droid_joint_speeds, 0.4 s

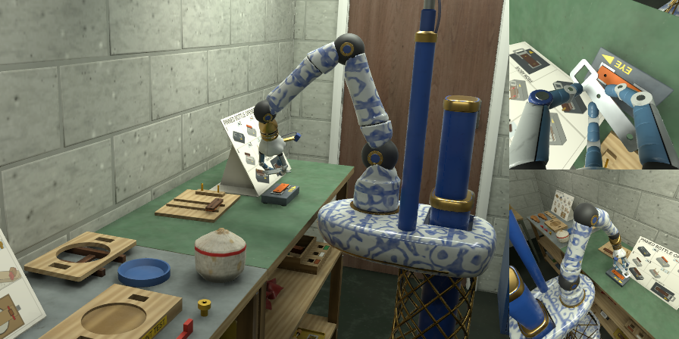R joints 4 15 12 121 -41 57 -55, 428 -83 106, 0 -51 -86, 0 86 -51, 32, tips 0 -28 147, 21 15 148, -16 8 147. Torso joints 513. Base. Camera -245 1772 619, 36 -90 -26, -92 -38 3

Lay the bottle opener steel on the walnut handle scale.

[0.04, 0.02, -0.09, 0.27, -0.24, -0.30, 0.14, 0.88, 0.000, 0.000, 0.000, 0.000, 0.000, 0.000, 0.000, 0.000, 0.000, 0.000, 0.000, 0.000, 0.000]
